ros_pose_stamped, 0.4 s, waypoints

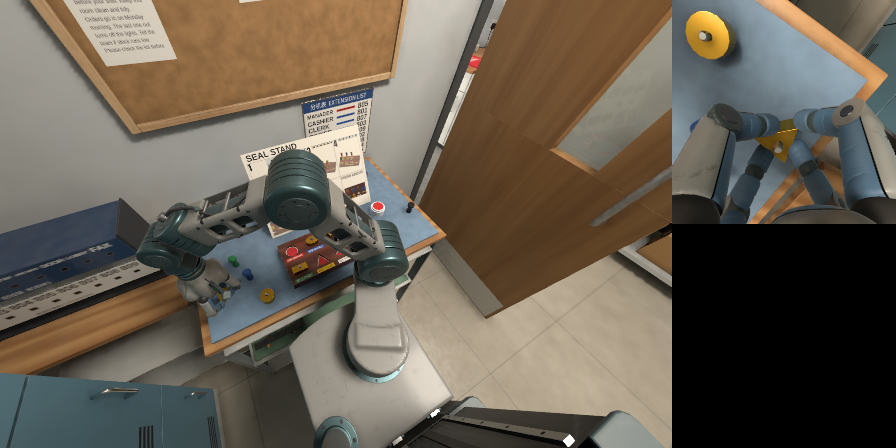R 355 321 73, 0 0 -100, 22 98 0, 19, tips 0 -19 156, 26 0 156, 0 19 156, -28 0 158. Base. Head -26 52. Camera 8 131 694, 55 -27 -79, -44 -90 0
pose: {position: {x: 0.3548, y: 0.3214, z: 0.0733}, orientation: {x: 0.109, y: 0.994, z: 0.001, w: 0.001}}
gripper: {position: 0.0192}
thumb: {thumb_x: 0.0000, thumb_y: -0.0192, thumb_z: 0.1561}
index: {index_x: 0.0261, index_y: 0.0000, index_z: 0.1560}
middle: {middle_x: 0.0000, middle_y: 0.0191, middle_z: 0.1564}
ring: {ring_x: -0.0281, ring_y: 0.0000, ring_z: 0.1580}
base: {forward: 0.0000, left: 0.0000, turn_left: 0.000}
head: {pan: -0.453, tilt: 0.911}

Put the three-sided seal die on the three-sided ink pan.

pose: {position: {x: 0.3519, y: 0.2356, z: 0.1125}, orientation: {x: 0.224, y: 0.975, z: -0.001, w: 0.001}}
gripper: {position: 0.0005}
thumb: {thumb_x: 0.0000, thumb_y: -0.0086, thumb_z: 0.1509}
index: {index_x: 0.0111, index_y: 0.0000, index_z: 0.1499}
middle: {middle_x: -0.0010, middle_y: 0.0007, middle_z: 0.1462}
ring: {ring_x: -0.0033, ring_y: 0.0000, ring_z: 0.1463}
